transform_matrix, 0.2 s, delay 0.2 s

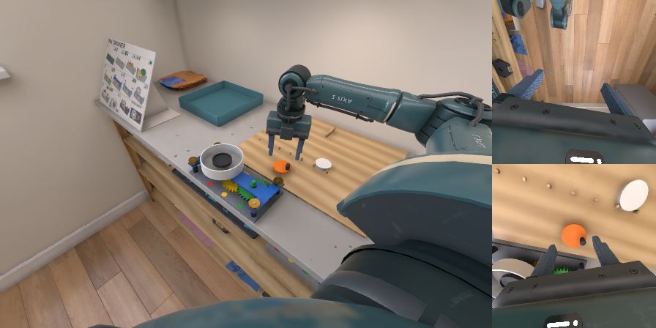R 414 -420 75, 0 -1 -100, -78 -63 1, 68. L 289 269 150, 0 0 -100, 0 100 0, 110. Base. Head -36 42. Camera 97 -49 456, 60 -44 -67, -59 -81 0
right matrix: 0.628 -0.778 -0.002 0.414 -0.778 -0.628 -0.007 -0.420 0.004 0.006 -1.000 0.075; gripper: 0.068
left matrix: -1.000 0.000 0.000 0.289 0.000 1.000 0.000 0.269 0.000 0.000 -1.000 0.150; gripper: 0.110
base: 0.000 0.000 0.000
head: -0.629 0.730

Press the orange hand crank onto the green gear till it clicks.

right matrix: 0.628 -0.778 0.003 0.414 -0.778 -0.628 0.000 -0.420 0.001 -0.002 -1.000 0.046
